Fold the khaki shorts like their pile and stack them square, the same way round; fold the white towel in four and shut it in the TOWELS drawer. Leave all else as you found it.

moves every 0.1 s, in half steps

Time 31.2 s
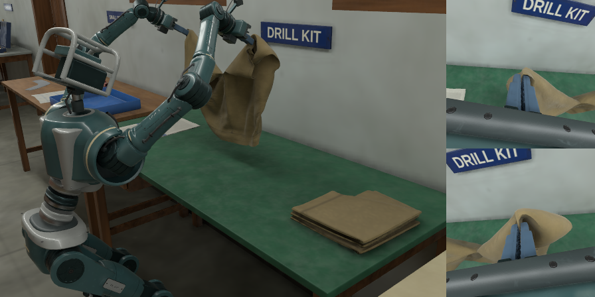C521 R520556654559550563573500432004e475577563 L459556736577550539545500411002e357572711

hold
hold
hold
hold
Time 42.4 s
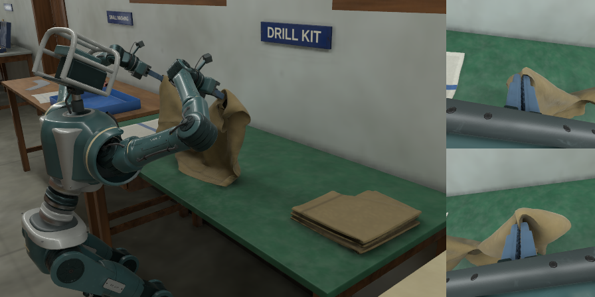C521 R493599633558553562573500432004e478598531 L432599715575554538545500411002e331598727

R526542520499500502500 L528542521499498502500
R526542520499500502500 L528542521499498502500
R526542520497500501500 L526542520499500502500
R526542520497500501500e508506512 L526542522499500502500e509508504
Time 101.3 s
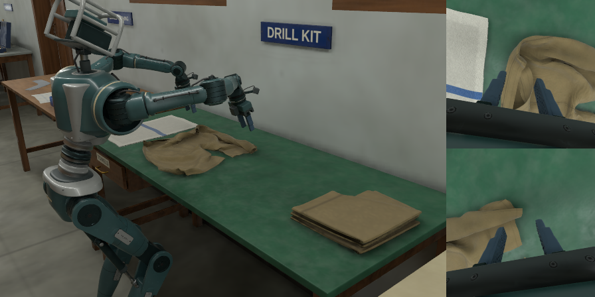C521 R520652706529594517552500415050e487593624 L453652780520597516560501420048e370586776

hold
hold
R500500500
R502500501501502498497 L502500501
R505500504501506498500 L504498500
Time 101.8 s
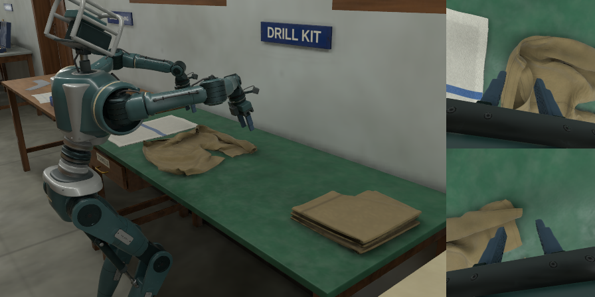C521 R520652706529594518552500415047e487593624 L454652780520597516560501420048e370586776

R511498509501512498497 L507496499
R517496512501516498500 L509494499
R519496512501518498496 L511494500
R519498512501520498500 L511494500
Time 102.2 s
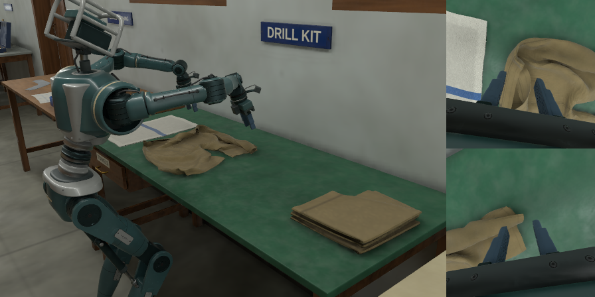C521 R523651709532593515543500409040e486592628 L455651780520597516560501420048e372586775

R519498512501520498496 L511494500
R518496514501520498500 L513494501
R516496513502516496500 L511494500
R511498509502512496500 L508494501
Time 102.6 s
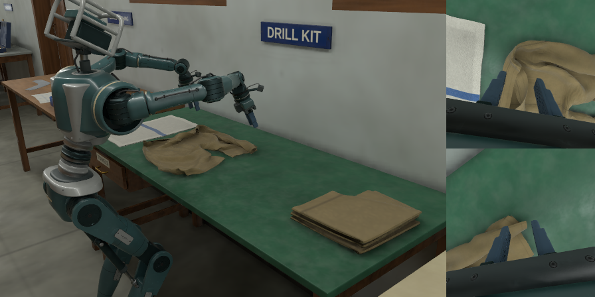C521 R527651711536593511529500404036e485593634 L458650780520597516560501420048e374586774

R507498505501508498500 L504496500
hold
R502500501500500500497
hold
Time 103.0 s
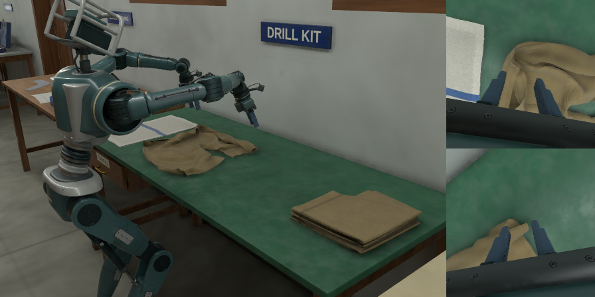C521 R528650712537593510526500403036e484593636 L458649780520597516560501420048e374586774

hold
hold
hold
R500504500 L502504501
R500516500e500512500 L502516501e501510498
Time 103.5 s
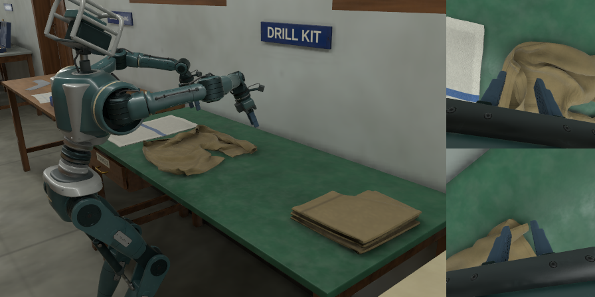C521 R528651712537593510526500403033e484593636 L459650780520597516560501420048e374586774

R500532500e500528500 L500532500e499524497
R500544500e500540500 L500544500498500499500e498538499
R500548500e500546500 L500550500e499546502
R500544500e500542500 L500544500e499544502
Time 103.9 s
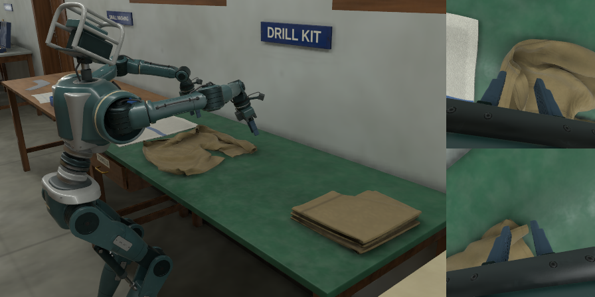C521 R528661712536593510526500403033e484601636 L459660780521597515560500420048e374593774

R500538500e500538500 L500538500e500538500
R500536500e500538500 L500536500e500538500
R500538500e500538500 L500538500e500538500
R500538500e500538500 L500538500e500536500
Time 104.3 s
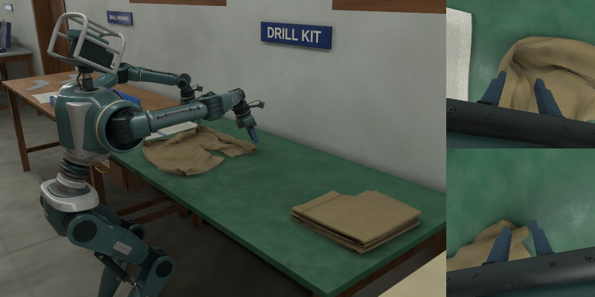C521 R528669712537593510526500403033e484609636 L459668780521597515560500420048e374602774

R500532500e500534500 L500532500e500534500
R500520500e498528499 L500520500e498528499
hold
hold
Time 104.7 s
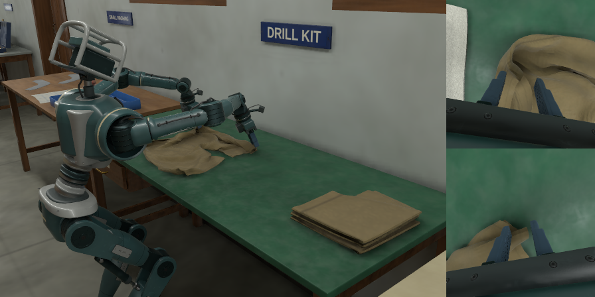C521 R528673712537593510526500403033e484615636 L459672780521597515560500420048e374608774

hold
hold
L500502500
R500500500502504501500
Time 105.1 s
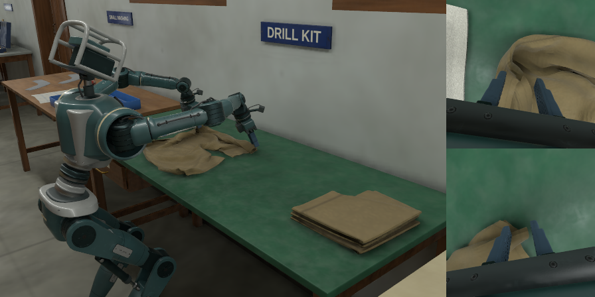C521 R528673712537593510525500403033e484615636 L459672780521597515560500420048e374607774

R498500499503508503500
R498498499505514504503
R498496499507522505500 L500502500
R497496501508526506500
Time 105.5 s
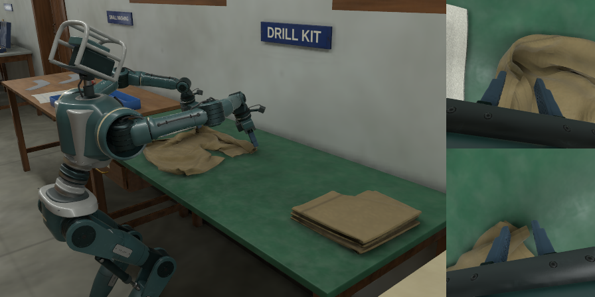C521 R527672712535593509513505401036e484615636 L459672780521597515560500420048e374607774

R497496501510528507500 L498502499
R498496499509528508503 L498502499
R498496499509528508500 L500502500
R496496500510526507500 L500502500
